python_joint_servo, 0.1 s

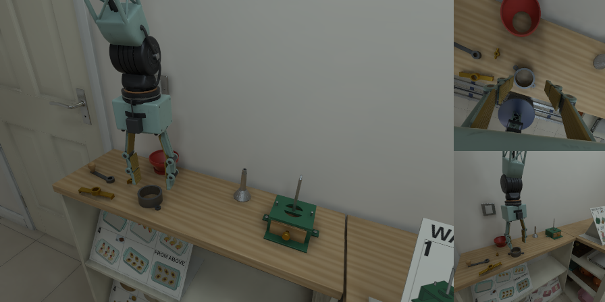R joints -6 34 119 -3 26 -2, 678 60 948, 1 -2 -100, 18 -98 2, 91. Torso joints 144. Camera 176 -356 1395, 82 31 -49, 38 -92 5
arm.servo_j([-0.102, 0.591, 2.086, -0.047, 0.462, -0.038])
arm.gripper.move(0.091)
torso.move(0.144)

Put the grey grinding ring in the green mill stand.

arm.servo_j([-0.115, 0.612, 2.089, -0.006, 0.440, -0.073])
